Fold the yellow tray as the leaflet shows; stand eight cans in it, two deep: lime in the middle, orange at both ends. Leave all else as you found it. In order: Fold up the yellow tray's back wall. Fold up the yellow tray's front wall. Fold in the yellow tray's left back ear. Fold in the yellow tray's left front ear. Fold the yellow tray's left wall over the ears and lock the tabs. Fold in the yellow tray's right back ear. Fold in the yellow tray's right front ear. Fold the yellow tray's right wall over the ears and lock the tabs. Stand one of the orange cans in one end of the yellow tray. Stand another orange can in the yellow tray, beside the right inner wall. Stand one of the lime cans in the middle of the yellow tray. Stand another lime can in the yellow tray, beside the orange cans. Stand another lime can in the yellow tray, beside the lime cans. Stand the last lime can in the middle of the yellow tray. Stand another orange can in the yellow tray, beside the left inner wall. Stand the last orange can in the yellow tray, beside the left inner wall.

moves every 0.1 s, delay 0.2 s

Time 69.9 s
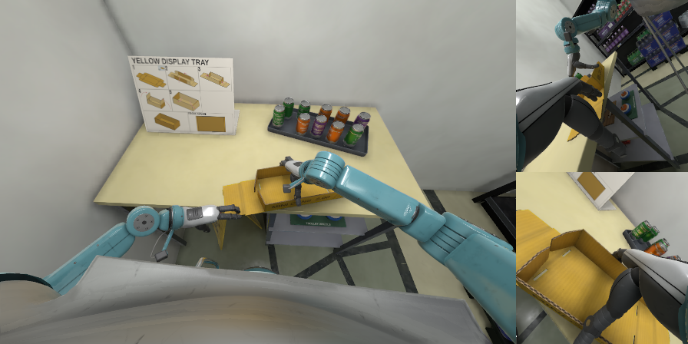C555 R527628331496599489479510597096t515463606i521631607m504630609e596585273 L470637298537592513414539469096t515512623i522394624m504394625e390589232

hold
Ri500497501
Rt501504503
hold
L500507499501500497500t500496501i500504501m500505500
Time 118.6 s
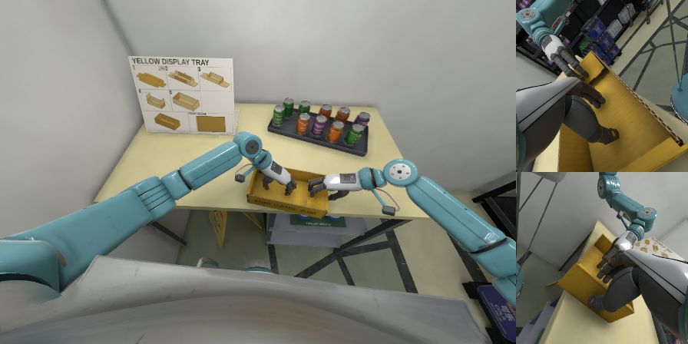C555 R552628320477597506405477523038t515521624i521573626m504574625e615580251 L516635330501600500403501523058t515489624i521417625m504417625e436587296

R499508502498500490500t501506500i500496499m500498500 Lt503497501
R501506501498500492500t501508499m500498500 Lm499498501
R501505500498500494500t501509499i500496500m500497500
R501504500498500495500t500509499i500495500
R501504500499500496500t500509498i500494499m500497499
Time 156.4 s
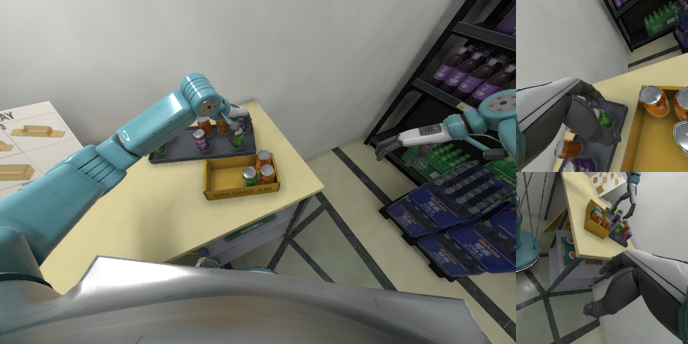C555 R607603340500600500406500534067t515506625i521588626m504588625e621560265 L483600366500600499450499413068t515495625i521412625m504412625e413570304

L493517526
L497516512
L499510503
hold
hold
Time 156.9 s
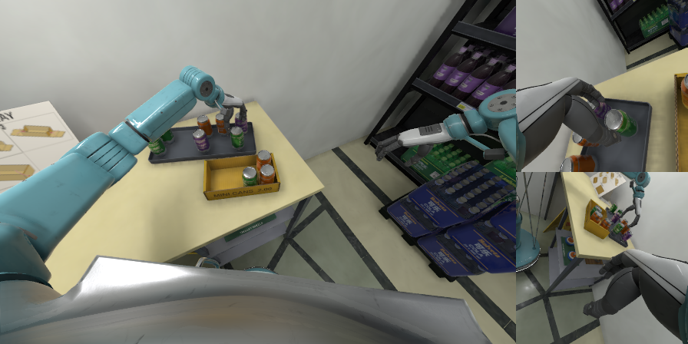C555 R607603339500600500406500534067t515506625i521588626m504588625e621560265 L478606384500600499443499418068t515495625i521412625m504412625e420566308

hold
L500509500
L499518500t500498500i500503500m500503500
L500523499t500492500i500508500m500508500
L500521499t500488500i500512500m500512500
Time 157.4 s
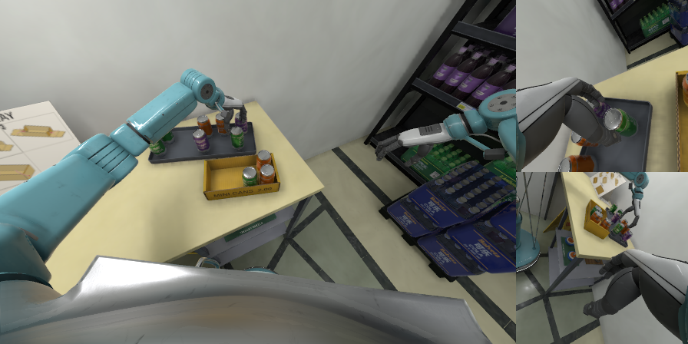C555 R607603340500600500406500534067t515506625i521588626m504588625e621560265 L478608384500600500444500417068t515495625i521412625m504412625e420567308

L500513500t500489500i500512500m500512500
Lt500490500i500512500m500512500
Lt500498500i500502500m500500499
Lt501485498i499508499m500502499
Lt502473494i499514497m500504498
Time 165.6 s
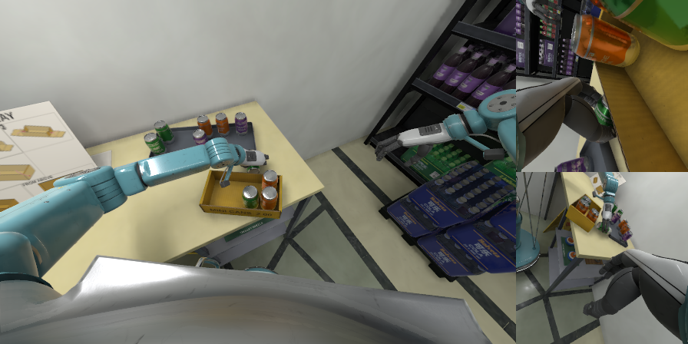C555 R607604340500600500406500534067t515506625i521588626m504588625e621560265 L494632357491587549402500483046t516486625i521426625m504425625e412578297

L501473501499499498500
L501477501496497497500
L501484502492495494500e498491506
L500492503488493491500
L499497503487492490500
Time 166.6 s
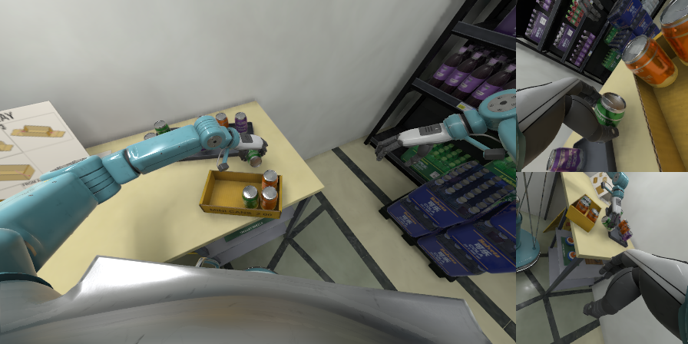C555 R607603340500600500406500534067t515506625i521588626m504588625e621560265 L495621358506597523408514464046t516486625i521426625m504425625e410573300

L499498502486492490500
L499499502487492490500
L499499502487492490500
L499499502487492489500t501467492m501512497
L499499502487492489500
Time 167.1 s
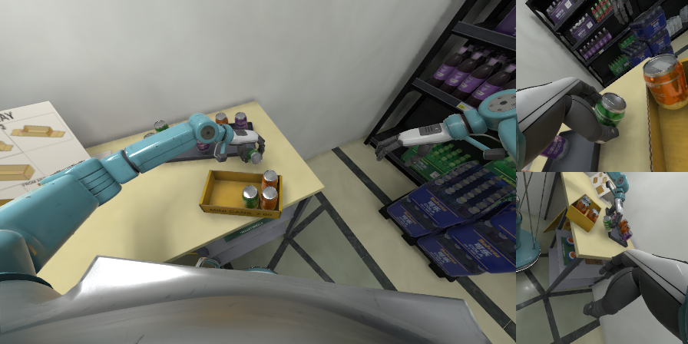C555 R607603340500600500406500534067t515506625i521588626m504588625e621560265 L495620358523597501417520447046t516486625i521426625m504425625e410574299

L498500502487492490500
L498499502487492490500
L499499502487492490500
L499500501487492490500
L499500502487492489500
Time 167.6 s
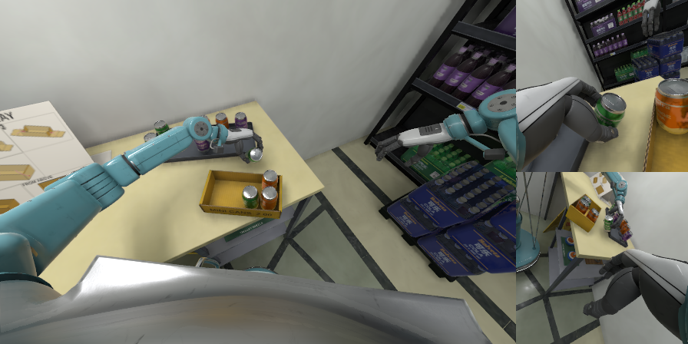C555 R607603339500600500406500534067t515506625i521588626m504588625e621560265 L495619358542589483430520431046t515486625i521426625m504425625e410577297

L499500501487492489500
L499500501487492490500
L499500501487492490500
L499500501486492490500
L499500501486492489500
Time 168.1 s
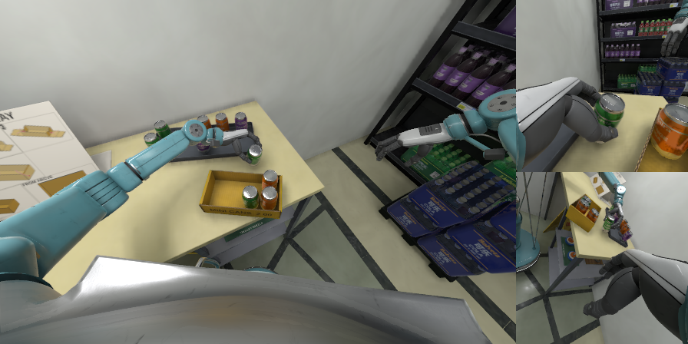C555 R607603340500600500406500534067t515506625i521588626m504588625e621560265 L495619358561573471445513418046t514486625i522426625m504425626e411581295

L499501501487492490500
L499501500489493491500
L499501500491494492500
L500500500494497495500e500500499
Lt505467492
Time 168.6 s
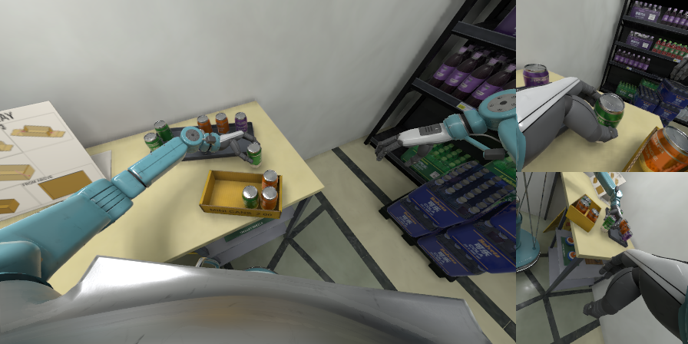C555 R607603340500600500406500534067t515506625i521588626m504588625e621560265 L496619359577553466458502409046t514486625i522426625m504425626e413584292

hold
hold
hold
L500505500
L500509500
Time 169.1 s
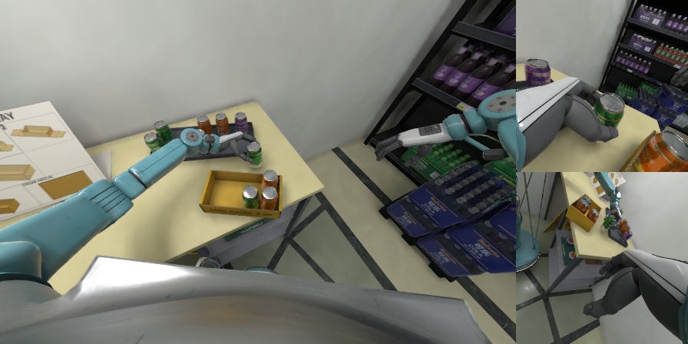C555 R607604340500600500406500534067t515506625i521588626m504588625e621560265 L496619359579550465460500409046t515486625i522426625m504425625e413585292

L500510499
L500508500
L500507500
L500506500t503475495i499516496m500509497
Lt501491499i499506499m500503499
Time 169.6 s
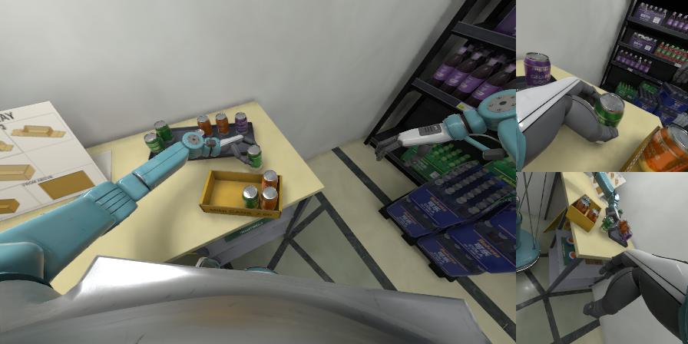C555 R607604340500600500406500534067t515506625i521588626m504588625e621560265 L496623359579550465459500409046t515486625i522426625m504425625e415586291

L500500500t500501500i500499500m500499500
L500499500t499501500m500498500
L500498500501500501500t500501500i500498500m500498500
L500496500503501505500t500501500i500498500m500497500
L500495500506502511500t500504500i500494500m500494500
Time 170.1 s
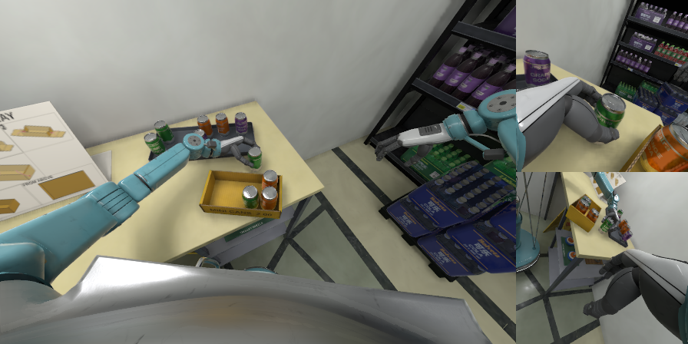C555 R607604340500600500406500534067t515506625i521588626m504588625e621560265 L496624358579550465459500409050t515489625i521425625m504423625e416587291

L501495500508502515500t500509499i500488500m500490500
L502495499509502516500t500507500i500488500m500490500
L503494499509503516500t500504500i500492500
L502494499509503517500
L502495499509503517500t500499500
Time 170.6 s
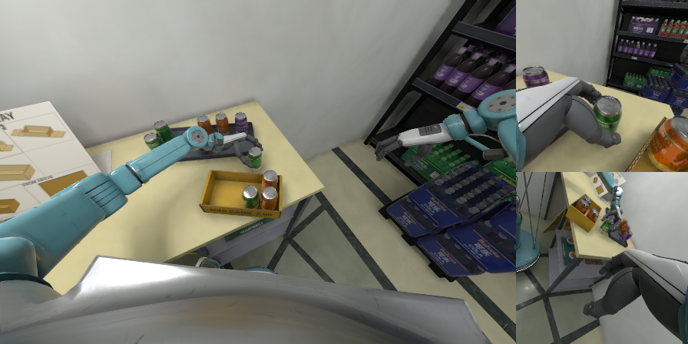C555 R607604340500600500406500534067t515506625i521588626m504588625e621560266 L496622359565570470456502410069t515497624i521412625m504413625e411581294

L502495499509503517500
L503495499509503517500
L503495499509503517500
L503495498509503516500
L503496498509503516500
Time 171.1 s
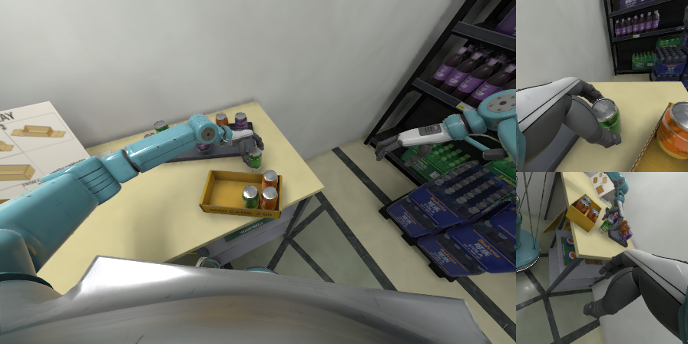C555 R607604340500600500406500534067t515506625i521588626m504588625e621560266 L496620359539590481451502413070t515496624i521411625m504411625e410574299

L503496498509503517500
L503496499509502517500
L503497499508502515500
L502497499507502512500
L501498499504502507500
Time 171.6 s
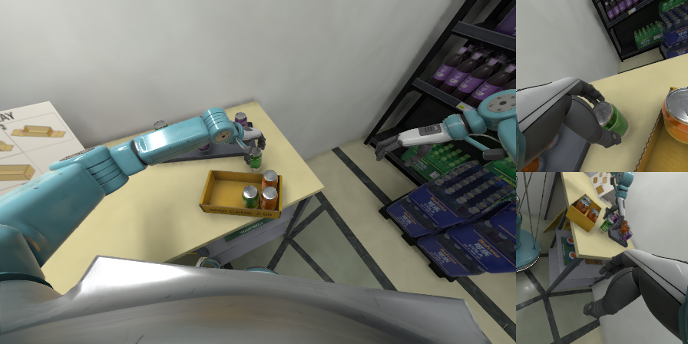C555 R607604340500600500406500534067t515506625i521588626m504588625e621560266 L496618358509599495446501416070t515496624i521411625m504411625e414570304

L500499500502501503500
hold
hold
L500501498t501497500i500503500m500503500
L500501497t501492500i500508500m500508500
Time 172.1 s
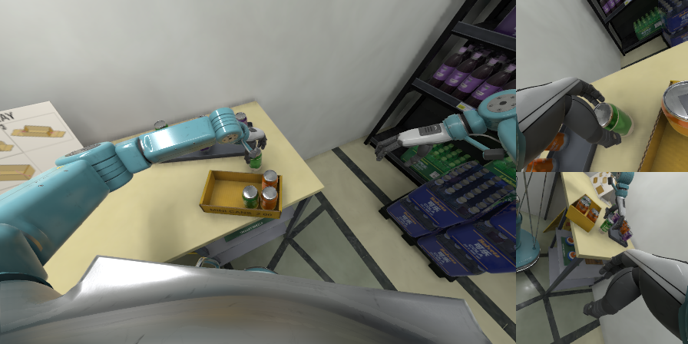C555 R607604340500600500406500534067t515506625i521588626m504588625e621560266 L496618358500600501445501417070t515496624i521411625m504411625e417569306

Lt500488500i500512500m500512500
Lt500488500i500512500m500512500
Lt500489500i500512500m500512500
Lt500502500i500501500m500501500
Lt501490499i499506499m500502499
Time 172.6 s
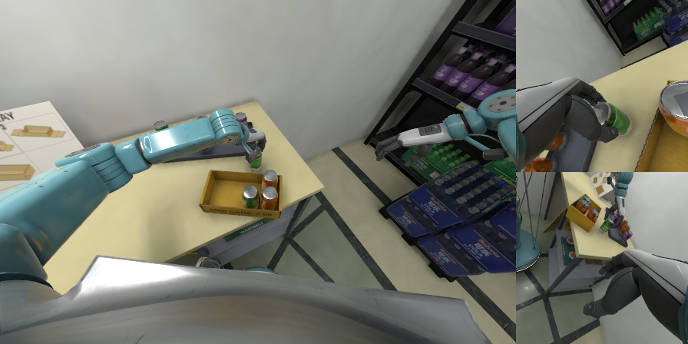C555 R607604340500600500406500534067t515506625i521588626m504588625e621560266 L496618358500600501445501417049t515486625i521422626m504423626e417569305

Lt502476495i499512497m500505497
Lt502467492i499519495m500509497
L500493500e499494503
L500482500t502468492i499522495m501513497e498489505
L500468498500501500500e496484507
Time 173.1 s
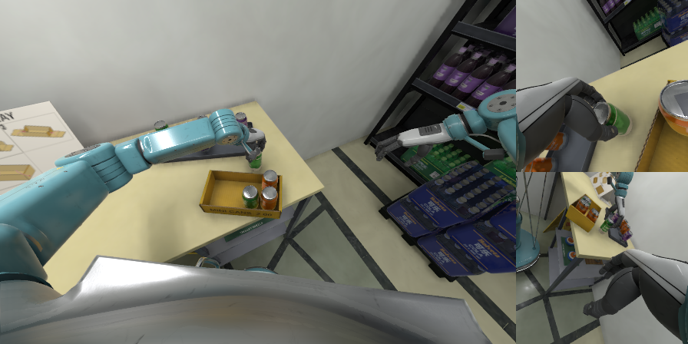C555 R607604340500600500406500534067t515506625i521588626m504588625e621560265 L496618357500600500445500417046t515484624i521424625m503424625e417569305

L500455495500504500500
L499453485500507500500m501512497
L498462469500509500500
L497476457500509500500
L497489450499509500500
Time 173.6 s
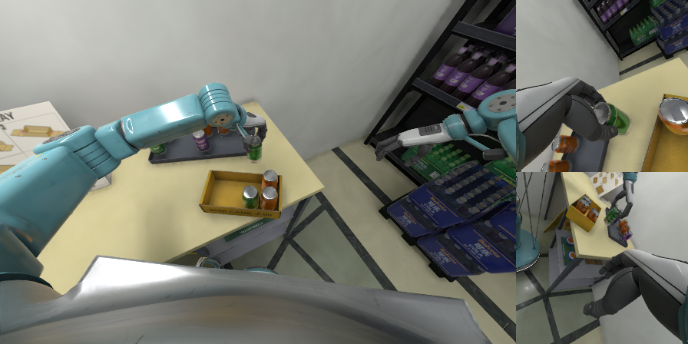C555 R607604340500600500406500534067t515506625i521588626m504588625e621560265 L496600353500600501439501421045t515485624i521424625m504424625e413561308

L498500455499507500500
L499507467499505500500
L499508481
L500505491
hold
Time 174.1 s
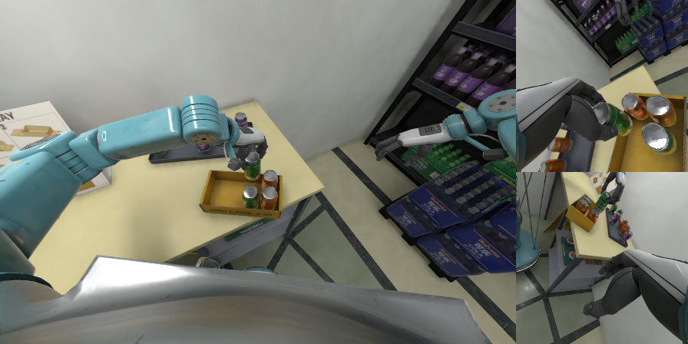C555 R607604340500600500406500534067t515506625i521588626m504588625e621560266 L495597332500600500430501429045t515485624i521424625m504424625e406562305

hold
L500499501
L500500500
L501508499
L501519498e499506497
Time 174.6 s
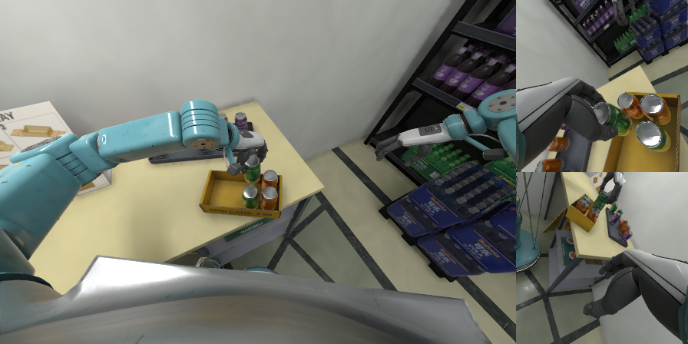C555 R607604340500600500406500534067t515506625i521588626m504588625e621560265 L495598331500600500430500429045t515485624i521424625m504424625e406563304

L501529499
L500533500
L500530500
L500524500
L500517500
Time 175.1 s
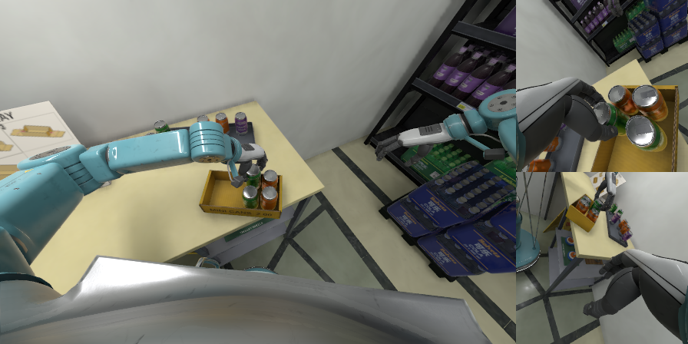C555 R607603339500600500406500534067t515506625i521588626m504588625e621560265 L495610331500600500430500429045t515485624i521424625m504424625e406567302

L500513499t501475495i500516497m500509498
Lt500491499i500505499m500503499
L500501500t500501500i500499500m500499500
Lt500501500m500499500
L500499500t500502500i500498500m500498500
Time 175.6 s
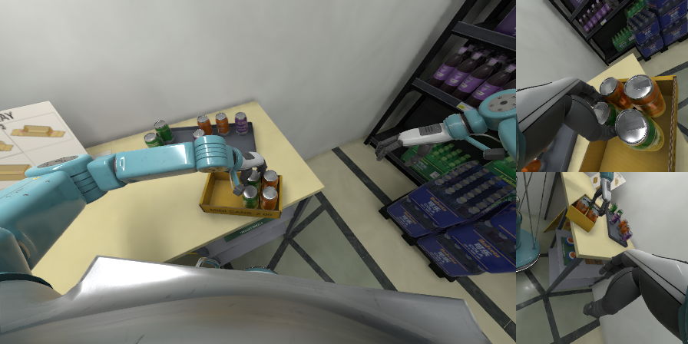C555 R607603340500600500406500534067t515506625i521588626m504588625e621560266 L495617331500600500430500429048t515486625i522423625m504423625e406571299

Lt500502500i500498500m500498500
L500499500t500505500i500494500m500494500
Li499492500m500494500
Lt500503500i500494500
hold
L500494500t500499500
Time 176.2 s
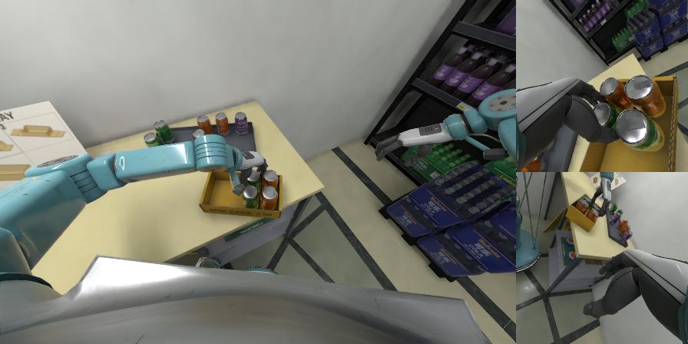C555 R607603340500600500406500534067t515506625i521588626m504588625e621560265 L495617331500600500430500429060t515491625i521416625m504417625e406571299

L500482500
L500473498500502500500
L501471493501505500500i500501500
L502477486501509501500
L503488478501514501500
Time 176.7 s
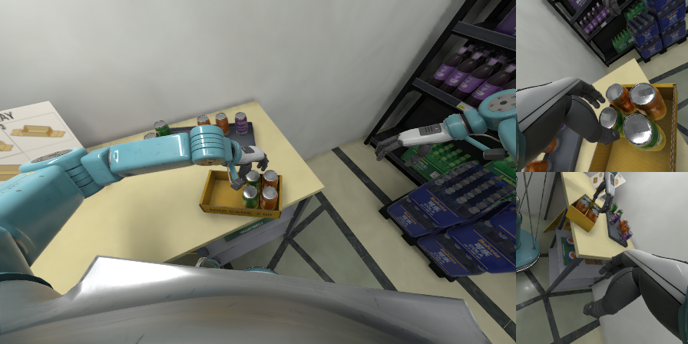C555 R607603340500600500406500534067t515506625i521588626m504588625e621560265 L495609330500600500428500430061t515491625i521415625m504416625e405568301

L504497473501517501500e494493500
L504501471501519500500
L504501471501519500500
L504501471501519501500
L504501470501519501500
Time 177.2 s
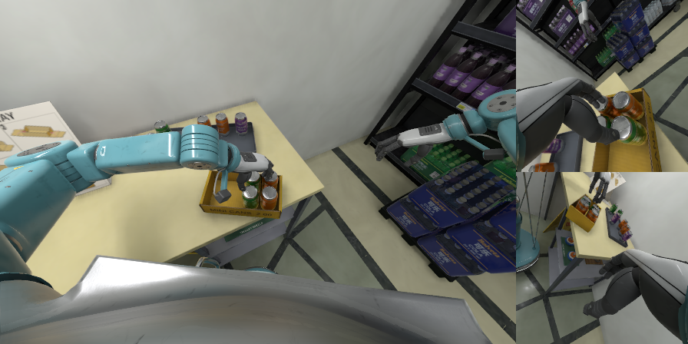C555 R607604340500600500406500534067t515506625i521588626m504588625e621560266 L497605318500600503412501453060t515491625i521415625m504416625e403564302

L504501470501519501500
L504502472500519500500
L503504475500519500500
L503513480501518500500
L502526486503516501500
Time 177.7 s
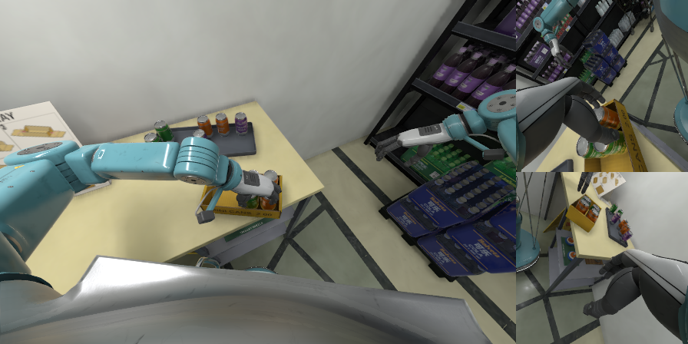C555 R607604340500600500406500534067t515506625i521588626m504588625e621560266 L499606303500600505401501486060t515491625i521415625m504416625e403564302

L501537493503514500500
L500542498503512500500
L499542500503511499500
L500539500503511499500
L500529503502508500500
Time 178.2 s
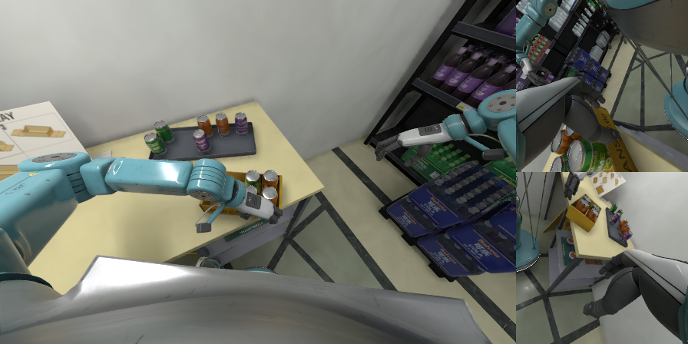C555 R607604340500600500406500534067t515506625i521588626m504588625e621560266 L500622298501600510401500512060t515491625i521415625m504416625e404569300

L501516507501504500500
L502507511
L502503513500499500500
L503501515500497500500e505496506
L505499518501494500500
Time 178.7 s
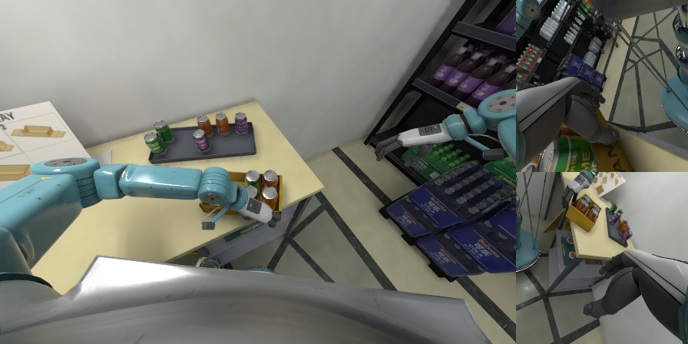C555 R607604340500600500406500534067t515506625i521588626m504588625e621560266 L500633301503599512402500522060t515491625i521415625m504416625e405571299

L506499520501493500500m501500500
L506500519500493500500
L505500519500493500500
L505500519500494500500
L505500519500494500500
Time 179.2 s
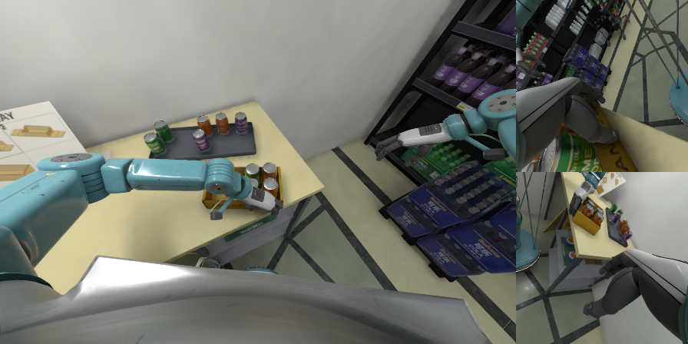C555 R607603340500600500406500534067t515506625i521588626m504588625e621560266 L503633310502599512401500512060t515490625i521415625m505416625e408571301

L504500519500494500500m499500500
L503500519500493500500
L503500519500494500500
L502500514501496500500
L501500507501498500500
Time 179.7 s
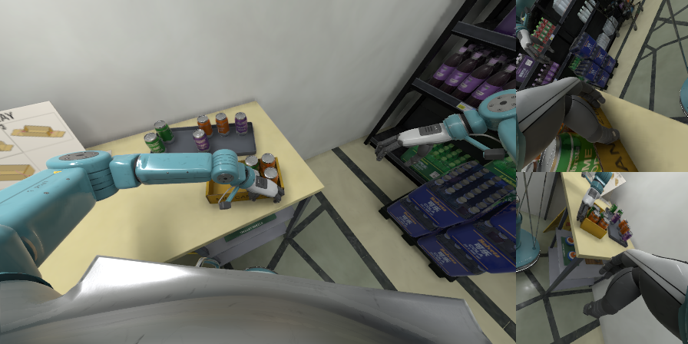C555 R607603340500600500406500534067t515506625i521588626m504588625e621560266 L505632320500599512400500500060t515490625i521415625m504416625e411571302

L500500501
hold
hold
L500490496
L501477493
L501463495
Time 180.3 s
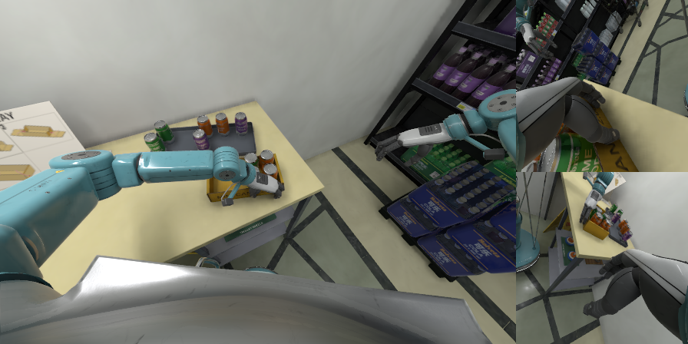C555 R607604340500600500406500534067t515506625i521588626m504588625e621560265 L505632323500599513400500497060t515490625i521415625m504416625e412571303

L500454499
L499450502
L496452503499499500500t500503500i500497500m500497500e494474509
L487465509499494500500t500504500i500496500m500496500e487479503
L478480515499488499500e480487495
